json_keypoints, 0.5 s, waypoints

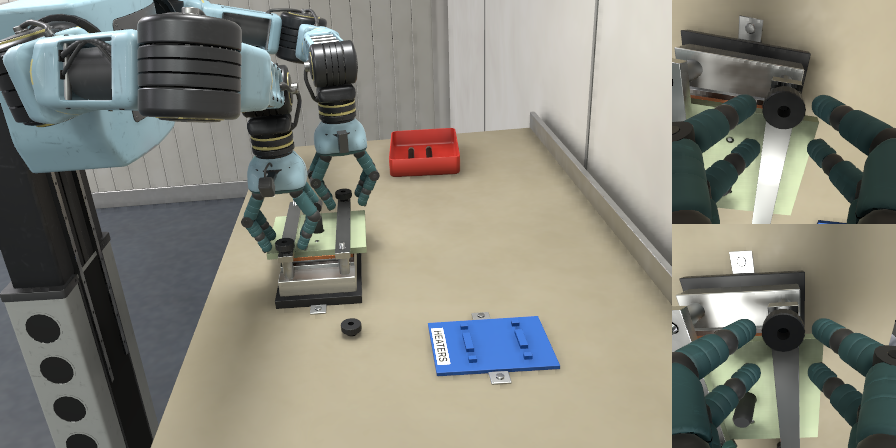R 311 -111 97, 0 0 -100, -100 3 0, 37, tips 19 -27 131, 19 27 131, -19 26 131, -19 -26 131. L 396 30 97, -1 -1 -100, 99 17 -1, 37, tips 19 27 131, 19 -27 131, -19 -26 131, -19 26 131. Base. Camera 459 -1001 530, -7 90 -42, 99 4 -9
{"right": {"points": [310.5, -110.6, 217.4, 339.4, -111.6, 97.5, 282.0, -109.9, 97.3], "thumb": [18.8, -26.6, 130.8], "index": [18.6, 27.0, 131.1], "middle": [-18.6, 26.2, 130.9], "ring": [-18.6, -26.2, 130.8]}, "left": {"points": [396.4, 31.1, 217.0, 423.9, 34.9, 96.8, 367.6, 25.3, 97.2], "thumb": [18.7, 26.6, 130.9], "index": [18.6, -26.8, 130.9], "middle": [-18.6, -26.0, 130.8], "ring": [-18.6, 26.1, 131.1]}, "base": [0.0, 0.0, 0.000]}

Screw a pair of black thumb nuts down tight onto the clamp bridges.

{"right": {"points": [292.1, -124.0, 217.6, 298.7, -102.3, 97.7, 285.6, -145.2, 97.5], "thumb": [18.8, -21.8, 130.8], "index": [18.6, 22.0, 131.2], "middle": [-18.6, 21.2, 130.9], "ring": [-18.6, -22.2, 130.8]}, "left": {"points": [411.4, 46.7, 216.2, 413.8, 67.9, 96.1, 409.0, 24.0, 96.3], "thumb": [18.7, 21.6, 130.9], "index": [18.6, -21.0, 130.9], "middle": [-18.6, -22.0, 130.8], "ring": [-18.6, 21.1, 131.1]}, "base": [-0.1, -0.2, 0.000]}
